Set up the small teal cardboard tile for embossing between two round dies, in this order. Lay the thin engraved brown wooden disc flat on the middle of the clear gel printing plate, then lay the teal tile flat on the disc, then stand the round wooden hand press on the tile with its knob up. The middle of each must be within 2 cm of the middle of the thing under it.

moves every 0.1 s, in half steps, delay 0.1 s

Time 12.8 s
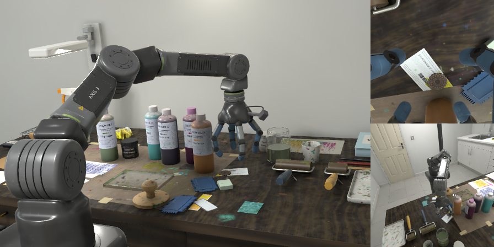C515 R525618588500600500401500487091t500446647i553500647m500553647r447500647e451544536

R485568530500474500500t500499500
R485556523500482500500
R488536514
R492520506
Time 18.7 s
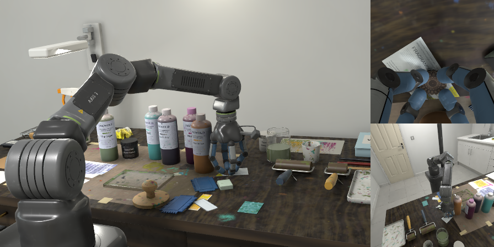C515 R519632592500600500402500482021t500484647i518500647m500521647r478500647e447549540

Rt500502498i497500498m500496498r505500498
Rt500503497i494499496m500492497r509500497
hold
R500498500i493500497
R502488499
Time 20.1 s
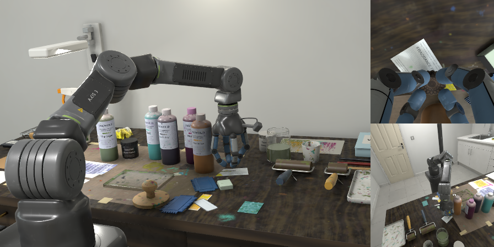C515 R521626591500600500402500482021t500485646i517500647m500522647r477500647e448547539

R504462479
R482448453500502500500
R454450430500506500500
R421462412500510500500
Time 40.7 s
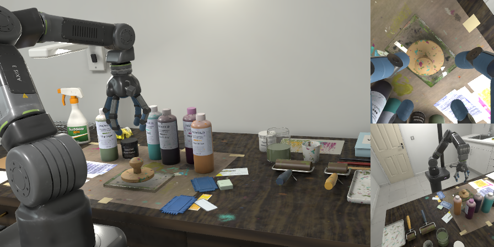C515 R448589580500600500409500543077t500454646i546500646m500546647r454500646e392514508

hold
hold
hold
hold
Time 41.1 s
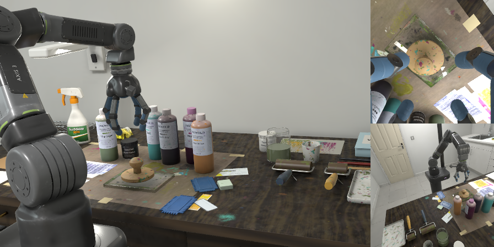C515 R448589580500600500409500543077t500454646i546500646m500546647r454500646e392514508

done
